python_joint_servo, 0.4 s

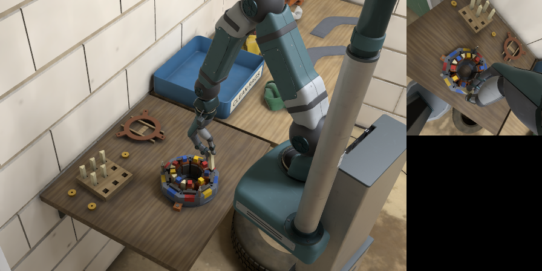R joints -1 30 131 18 -12, 374 13 166, -58 -13 -80, 78 17 -60, 6, tips 15 34 125, 24 56 126, 6 56 126. Torso joints 789. Base. Camera -300 812 1214, 48 -55 -68, -72 -70 5
arm.servo_j([-0.016, 0.530, 2.294, 0.313, -0.204])
arm.gripper.move(0.006)
arm.move_thumb(0.015, 0.034, 0.125)
arm.move_index(0.024, 0.056, 0.126)
arm.move_middle(0.006, 0.056, 0.126)
torso.move(0.789)
base.move(0.000, 0.000, 0.000)

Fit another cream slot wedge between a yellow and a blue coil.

arm.servo_j([-0.089, 0.589, 2.302, 0.250, -0.174])
arm.gripper.move(0.000)
arm.move_thumb(0.016, 0.039, 0.124)
arm.move_index(0.023, 0.053, 0.125)
arm.move_middle(0.006, 0.055, 0.125)
base.move(0.000, 0.000, 0.001)
